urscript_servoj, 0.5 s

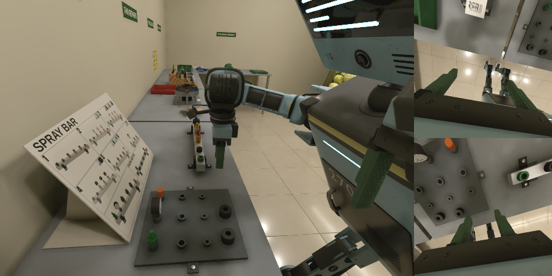R joints 126 42 -79 119 102 -102 85, 421 -167 991, -1 -1 -100, -10 -99 1, 50. L joints 153 56 -75 124 132 -112 79, 317 245 1147, 0 0 -100, 0 -100 0, 110. Torso joints 368. Base. Camera 521 351 1303, -11 -90 -42, -99 10 4
servoj([2.2009, 0.7386, -1.3709, 2.0829, 1.7831, -1.7759, 1.4772]) # right
rq_move(139) # right
servoj([2.6778, 0.9771, -1.3102, 2.1576, 2.3101, -1.9614, 1.3796]) # left
rq_move(0) # left
set_torso([0.368])
set_base([0.000, 0.000, 0.0000])

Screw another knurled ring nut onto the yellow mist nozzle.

servoj([2.1204, 0.4689, -1.4407, 2.0304, 1.6587, -1.6983, 1.1377]) # right
servoj([2.6778, 0.9760, -1.3101, 2.1576, 2.3101, -1.9606, 1.3806]) # left
